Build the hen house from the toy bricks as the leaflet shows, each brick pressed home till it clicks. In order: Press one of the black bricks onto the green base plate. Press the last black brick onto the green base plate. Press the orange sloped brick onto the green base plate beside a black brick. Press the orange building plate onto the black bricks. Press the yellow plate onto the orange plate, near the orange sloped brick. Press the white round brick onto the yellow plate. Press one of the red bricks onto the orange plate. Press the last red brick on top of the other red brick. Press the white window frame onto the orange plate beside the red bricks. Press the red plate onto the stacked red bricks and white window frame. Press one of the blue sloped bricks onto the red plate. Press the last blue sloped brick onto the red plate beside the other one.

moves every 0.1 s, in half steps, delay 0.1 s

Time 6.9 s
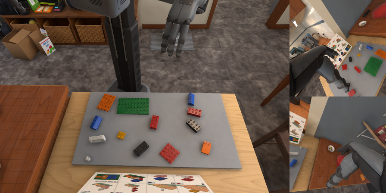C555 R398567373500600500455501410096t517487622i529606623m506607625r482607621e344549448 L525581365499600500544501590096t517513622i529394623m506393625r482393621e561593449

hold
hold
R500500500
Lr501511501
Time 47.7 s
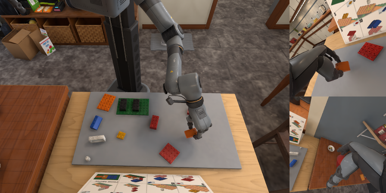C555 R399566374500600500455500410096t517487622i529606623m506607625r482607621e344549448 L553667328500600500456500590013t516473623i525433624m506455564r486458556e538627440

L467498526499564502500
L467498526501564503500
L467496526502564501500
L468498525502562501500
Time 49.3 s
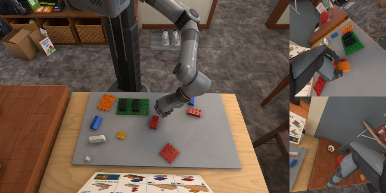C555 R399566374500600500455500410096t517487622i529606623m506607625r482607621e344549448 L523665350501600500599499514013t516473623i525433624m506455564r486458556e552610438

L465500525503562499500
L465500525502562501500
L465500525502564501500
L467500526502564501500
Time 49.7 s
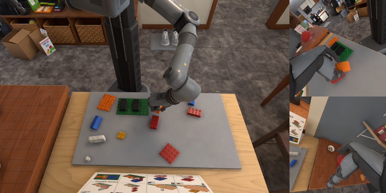C555 R399566374500600500455500410096t517487622i529606623m506607625r482607621e344549448 L516665356501600500594499467013t516473623i525433624m506455564r486458556e550608431

L467500526502562501500t508469488
L465502525502562501500e495472464
L465504525501562498500e500452458
L467506526503562499500e495458460
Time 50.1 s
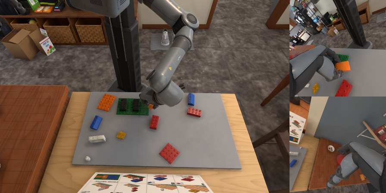C555 R399566374500600500455500410096t517487622i529606623m506607625r482607621e344549448 L508665361501600500569499427013t517473623i525433624m506455564r486458556e548606423

L467508526502558501500e491470464
L474514521502546501500e491476469
L485522513500530500500e491488478
L492524507500516500500e492502489
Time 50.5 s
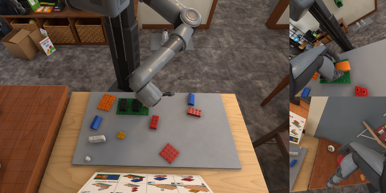C555 R399566374500600500455500410096t517487622i529606623m506607625r482607621e344549448 L501667366502600500533500406013t517474623i525433624m506455564r486458556e546598416

L496518503
hold
L500502500
hold
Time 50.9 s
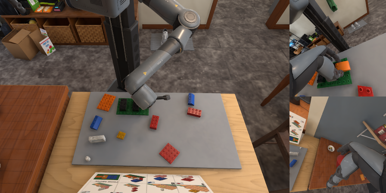C555 R399566374500600500455500410096t517487622i529606623m506607625r482607621e344549448 L500671367502600500526500404013t517474623i525433624m506455564r486458556e545599414

hold
L500500500
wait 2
L493502501499502502500
L487506500498506504500
L485506499498506504500
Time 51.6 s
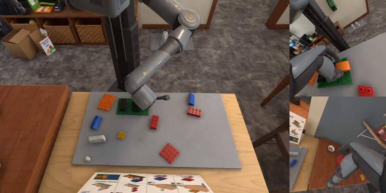C555 R399566374500600500455500410096t517487622i529606623m506607625r482607621e344549448 L500671367501600500526500403013t517474623i525433624m506455564r486458556e545599414

L489506499499504502500
L495508502
L499512502
L500510500
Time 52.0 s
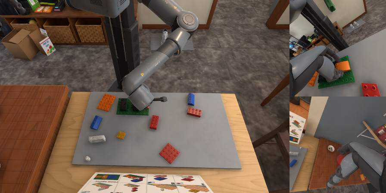C555 R399566374500600500455500410096t517487622i529606623m506607625r482607621e344549448 L498673367500600499523499403013t517474623i525433624m506455564r486458556e544601414

hold
L500504500
hold
hold
L500512500
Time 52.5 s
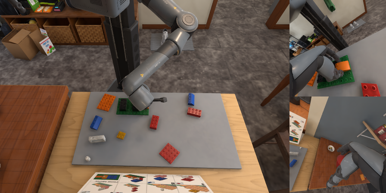C555 R399566374500600500455500410096t517487622i529606623m506607625r482607621e344549448 L498674367500600499523499403013t518474623i525433624m506455564r486458556e543601414

L500522500
L500530500
L500536500t506467487i498531486
L500538500t503467487
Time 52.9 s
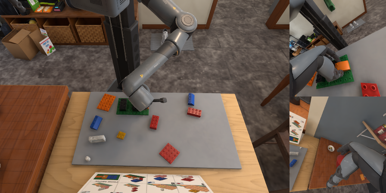C555 R398566375500600500456500410096t517487622i529606623m506607625r482607621e344549448 L498675367500600499523499403013t518473623i525433624m506455564r486458556e543602413

L500538500i497532486
L500538500
L500536500
L500526500
L500516500
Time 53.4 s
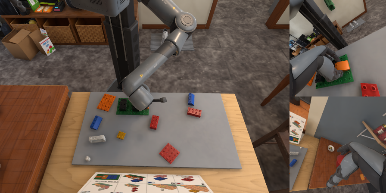C555 R398566376500600500456500410096t517487622i529606623m506607625r482607621e344550448 L498676367501600498523498403013t517473623i525433624m506455564r486458556e543603413

L500510500
L500506500
L500506500499502502500
hold
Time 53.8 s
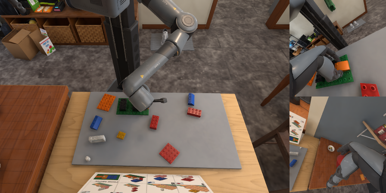C555 R399566374500600500455500410096t517487622i529606623m506607625r482607621e344550448 L498675367500600499524499403013t516473623i525433624m506455564r486458556e543602414

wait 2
L498504499t504474491i498525490
L498502499500500500500t501491498i499509498
L500502500t500501500i500499500
L500498500t500501500i500499500
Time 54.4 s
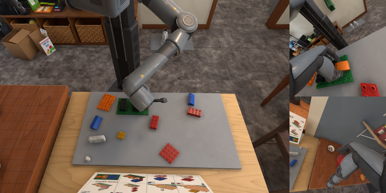C555 R399566374500600500455500410096t517487622i529606623m506607625r482607621e344549448 L498675367500600499523499403013t516474623i525433624m506455564r486458556e543602414

L500490500t500501500i500499500
L500480500t500502500i500499500
L502474501t500507500i500495500m500500502r500501502
L502476501t501508500i501493500m500501505r500501505
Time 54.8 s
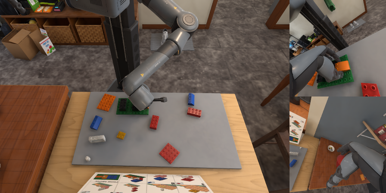C555 R399566374500600500455500410096t517487622i529606623m506607625r482607621e344549448 L498673367500600499523499403017t516476623i526430625m506455564r486458556e544601414

L499486502t501505500i501495500m500502507r500501505
Li500499500m500501507r500501506
L500500500m500500506r500501505
Lr500501504
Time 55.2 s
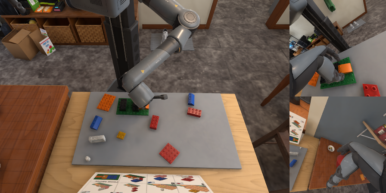C555 R399566374500600500455500410096t517487622i529606623m506607625r482607621e344549448 L498670367500600499523499403026t517483623i526424625m506457571r487459562e545599414

hold
Lr500500501
Lt500501501i500498501
Lt500507502i501491502
L498500499t500517501i502481501
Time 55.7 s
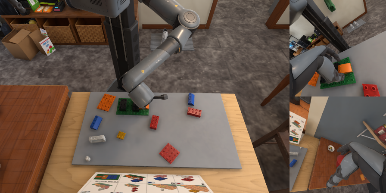C555 R399566374500600500455500410096t517487622i529606623m506607625r482607621e344549448 L498670367500600499523499403027t517484624i526423625m506456574r487460566e545599414

Lt500525499i502476499
Lt501523497i502480498r500500501
Li501489497
hold
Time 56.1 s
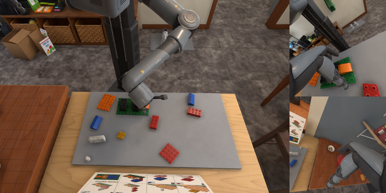C555 R399566374500600500455500410096t517487622i529606623m506607625r482607621e344549448 L498670367500600499523499403067t517510623i529397625m506456574r487460567e545599414

Lt500502499
hold
L495498502500496500500t500495502i500503500
L486494502500490500500t499490502i499508500
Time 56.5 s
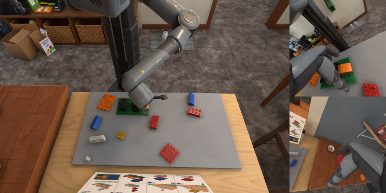C555 R399566374500600500455500410096t517487622i529606623m506607625r482607621e344549448 L498670367500600499523499403068t517513622i529399625m506456574r487460567e545599414

L469490505500478500500t499489502i499509500
L447486508500462500500
L429484512500448500500t500496500i500500499
L418484513499440502500t500497500i500501499
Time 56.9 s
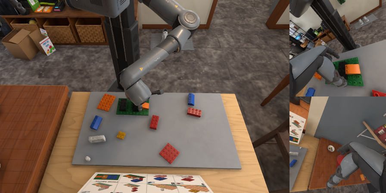C555 R399566374500600500455500410096t517487622i529606623m506607625r482607621e344549448 L489668368500600499543499410052t516501624i528410626m506456574r487460567e545600415

L411486514501436503500t500497499i500502498
L409490514501434503500t500497499
L411494514501434503500t500497500i500504500r500500499e504510515
L411496514499434502500t500499499i500499500r500500499
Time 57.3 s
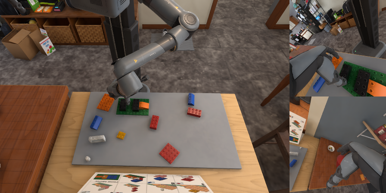C555 R399566374500600500455500410096t517487622i529606623m506607625r482607621e344549448 L470665371500600499580500440047t517497623i527412624m506456574r487460567e545603418

L418504513499440502500i500499500r500499500
L429516512499450502500t500500499r500500501
L449528509499464502500
L469538505499478502500
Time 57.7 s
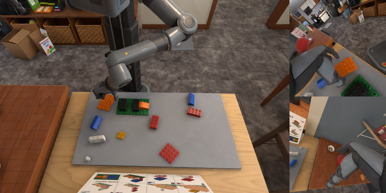C555 R399566374500600500455500410096t517487622i529606623m506607625r482607621e344549448 L454667373500600500597500476046t517497622i527411624m506456574r487460567e545607420

L485534504499490502500
L495522502
L500512500
L502504501498500499500
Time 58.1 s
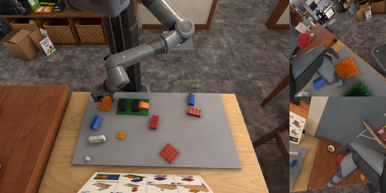C555 R399566374500600500455500410096t517487622i529606623m506607625r482607621e344549448 L451673373499600500599501483046t517497622i527411624m506456574r487460567e543611421

L502502501
hold
L500500500
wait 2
L500510500
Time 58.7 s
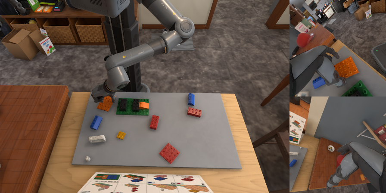C555 R399566374500600500455500410096t517487622i529606623m506607625r482607621e344549448 L451673373499600499599500483046t517497622i527411624m506456574r487460567e543611422

L500522500
L500530500
L500528500
L501520498
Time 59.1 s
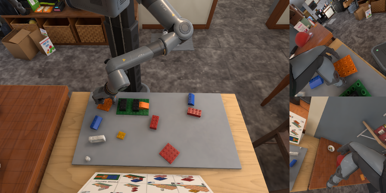C555 R399566374500600500455500410096t517487622i529606623m506607625r482607621e344549448 L451678373500600499599500483046t517497622i527411624m506456574r487460567e542613422

L501514498
hold
hold
hold
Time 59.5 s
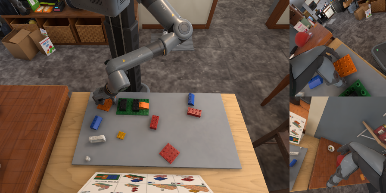C555 R399566375500600500456500410096t517487622i529606623m506607625r482607621e344549448 L451678373499600499599501483047t517497622i527411624m506456574r487460567e542613422

Lt500499500
Lt500497498i500502496
Lt500494493i500505493
hold
Lt500493493i500504493
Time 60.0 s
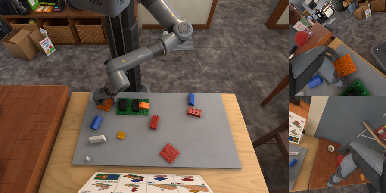C555 R399566375500600500456500410096t517487622i529606623m506607625r482607621e344549448 L452679373501600499599499483045t517496620i527414620m506456574r487460567e542613422

Lt500494493i500504493
Lt500495500i500505500r500500499
Lm500500499r500500498
L499496502t500494499i500505499m500500498r500500497
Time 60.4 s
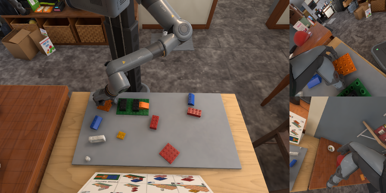C555 R399566374500600500455500410096t517487622i529606623m506607625r482607621e344549448 L451680373500600499599500483035t517490612i527419613m506456574r487460567e541614422

L502496501m500500497
L500490500t501493497i500504497r500499498
L500482500i500506498m500500498r500499498
L502480501t501493499i500507498m500500498
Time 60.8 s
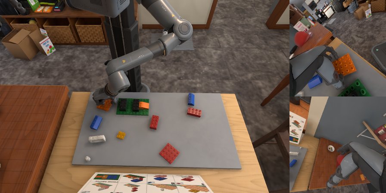C555 R399566374500600500455500410096t517487622i529606623m506607625r482607621e344549448 L451679373500600499599500483034t517488612i527420613m506456572r487460564e542613422

L502482501t501492499i500508498m500500498r500500498
L500490500t501491499i499509498m500500498r500500498
L500496500m500500497r500500497
L498498499t501489498i499510497
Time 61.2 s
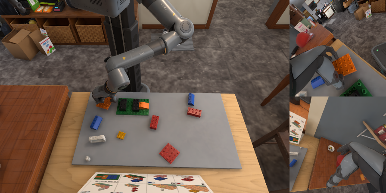C555 R399566374500600500455500410096t517487622i529606623m506607625r482607621e344549448 L452675373500600499599500483034t517489612i527420613m506456569r487459562e543612422

Li499511497m500500497r500499498
Lt501488498i499512497r500499498
L506494501500508500500i499511497m500499498r500499498
L514486498500518500500m500499498r500499498
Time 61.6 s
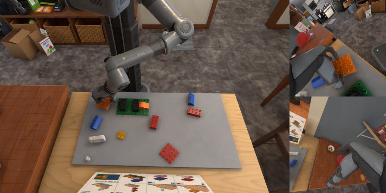C555 R399566374500600500455500410096t517487622i529606623m506607625r482607621e344549448 L451675373500600499599500483034t516488612i527420613m506456566r487458559e543612422

L528474493501534498500t502489498
L538466490501548498500
L547470490501558498500m500500499
L552476490501564498500
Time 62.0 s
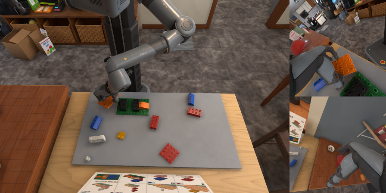C555 R399566374500600500455500410096t517487622i529606623m506607625r482607621e344549448 L457670372500600499592500461035t516488612i527420613m506455564r486457557e543608418

L552482490501566498500
L552488490502566496500
L553492488502568496500
L553496488502568496500
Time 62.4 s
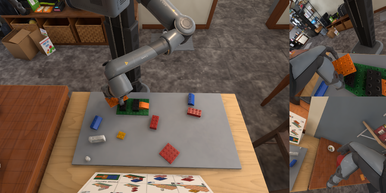C555 R399566374500600500455500410096t517487622i529606623m506607625r482607621e344549448 L468666370501600499564499423035t516488612i527420613m506455563r486457557e540604412

L552500490502564496500
L546506491502558496500
L534514494502542496500
L521522497501526498500e493492488
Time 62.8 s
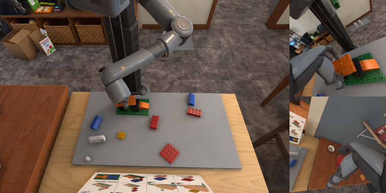C555 R399566374500600500455500410096t517487622i529606623m506607625r482607621e344549448 L478666368502600499522499403035t516488612i527420613m506455563r486457557e537602407

L509520500501512498500e496488489
L503514499499504497500e499490493
hold
L500502500
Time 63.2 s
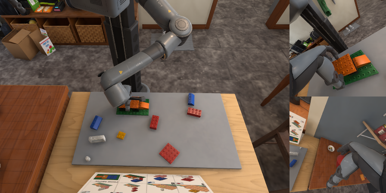C555 R399566374500600500455500410096t517487622i529606623m506607625r482607621e344549448 L481670368503600499510499401035t516488612i527420613m506455563r486457557e536601405

hold
hold
L500502500500498500500
L500506500
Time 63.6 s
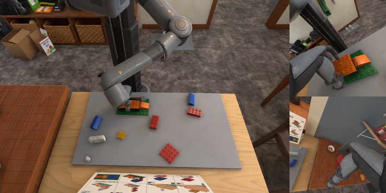C555 R399566374500600500455500410096t517487622i529606623m506607625r482607621e344549448 L481671368503600499510499401035t516488612i527420613m506455563r486457557e536601405

L501510503
L501512503
L500508500
L500504500
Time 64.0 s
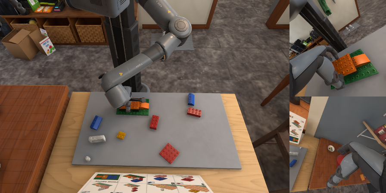C555 R399566374500600500455500410096t517487622i529606623m506607625r482607621e344549448 L481673368503600499511499401035t516488612i527420613m506455563r486457557e536601405

L500504500
hold
Lt503489499i499510498
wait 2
L500502500t501495499i499505499
L500500500t499500500i500501500
Lt500501501i500499501
Lt500502503i500498503
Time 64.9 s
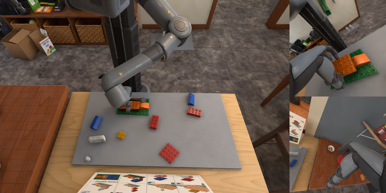C555 R399566374500600500455500410096t517487622i529606623m506607625r482607621e344549448 L481673368503600499511499401035t516489612i527420613m506455563r486457557e536602405

Lt500503504i500497504
Lt500503505i500497505
Lt500505507i500496507m500501504r500501504
Lt501504506i500496507m500500506r500501505
Lt501502503i500497504m500500506r500501505
L500500500i500499500m500500506r500501505
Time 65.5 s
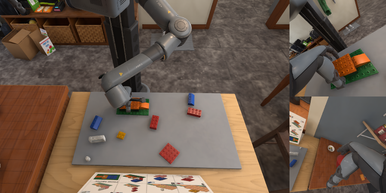C555 R399566374500600500455500410096t517487622i529606623m506607625r482607621e344549448 L481673368503600499511499401045t516495621i527413622m506456567r487458560e536602405

Li500500499m500500505r500501504
Lm500501504r500501504
hold
hold
